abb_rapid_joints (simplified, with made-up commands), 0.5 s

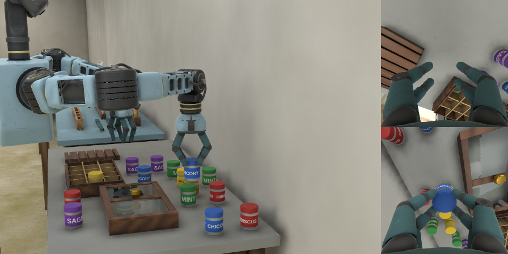R joints 108 73 -108 109 94 -88 -118, 441 -339 145, 1 -1 -100, -89 46 -1, 25, tips 19 -21 130, 19 21 131, -19 21 130, -19 -21 131. L joints 106 55 -113 113 -86 78 -16, 438 216 106, 0 0 -100, 31 -95 0, 42, tips 19 30 131, 19 -29 131, -19 -29 131, -19 29 131. Torso joints 682. Base. Camera -191 -1530 502, 46 87 -19, 88 -47 -1
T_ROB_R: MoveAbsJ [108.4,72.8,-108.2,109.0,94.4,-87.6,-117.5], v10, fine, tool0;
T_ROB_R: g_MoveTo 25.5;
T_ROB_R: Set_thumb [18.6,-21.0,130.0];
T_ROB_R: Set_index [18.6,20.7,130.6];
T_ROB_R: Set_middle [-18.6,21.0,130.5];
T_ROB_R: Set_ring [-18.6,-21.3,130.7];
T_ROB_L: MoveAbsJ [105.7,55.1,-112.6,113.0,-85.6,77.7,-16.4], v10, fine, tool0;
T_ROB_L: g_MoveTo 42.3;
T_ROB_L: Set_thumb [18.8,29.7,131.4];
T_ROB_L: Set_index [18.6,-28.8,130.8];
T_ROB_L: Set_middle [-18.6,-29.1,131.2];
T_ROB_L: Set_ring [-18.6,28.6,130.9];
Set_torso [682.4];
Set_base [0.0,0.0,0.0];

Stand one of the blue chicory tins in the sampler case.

T_ROB_R: MoveAbsJ [109.4,61.6,-107.0,126.0,97.2,-84.7,-96.7], v300, fine, tool0;
T_ROB_R: g_MoveTo 10.4;
T_ROB_R: Set_thumb [18.4,-11.1,127.0];
T_ROB_R: Set_index [18.6,2.8,123.6];
T_ROB_R: Set_middle [-18.6,3.2,123.5];
T_ROB_R: Set_ring [-18.6,-1.4,123.8];
T_ROB_L: g_MoveTo 42.6;
T_ROB_L: Set_thumb [18.8,29.7,131.5];
T_ROB_L: Set_index [18.6,-29.5,130.4];
T_ROB_L: Set_middle [-18.6,-29.6,131.0];
T_ROB_L: Set_ring [-18.6,29.8,130.6];
